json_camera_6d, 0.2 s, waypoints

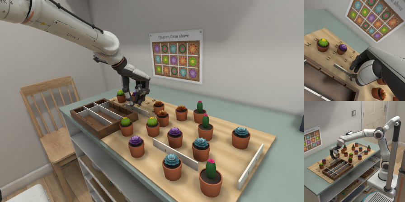R -80 1 807, 4 94 33, 71 -26 66, 13, tips 21 49 177, 34 83 178, 9 84 178, -14 57 94, -31 56 84. Base. Camera 375, -10 -92 -39
{"arm": {"position": [-0.080, 0.001, 0.807], "rotation": [-0.704, -0.211, 0.678, 0.709, -0.257, 0.657], "gripper": 0.013, "thumb": [0.021, 0.049, 0.177], "index": [0.034, 0.083, 0.178], "middle": [0.009, 0.084, 0.178], "ring": [-0.014, 0.057, 0.094], "little": [-0.031, 0.056, 0.084]}, "base": [0.000, 0.000, 0.000]}

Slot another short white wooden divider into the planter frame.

{"arm": {"position": [-0.079, 0.004, 0.808], "rotation": [-0.697, -0.209, 0.686, 0.716, -0.260, 0.648], "gripper": 0.013, "thumb": [0.021, 0.049, 0.177], "index": [0.034, 0.083, 0.178], "middle": [0.009, 0.084, 0.178], "ring": [-0.014, 0.057, 0.094], "little": [-0.030, 0.055, 0.083]}, "base": [0.000, 0.000, 0.000]}
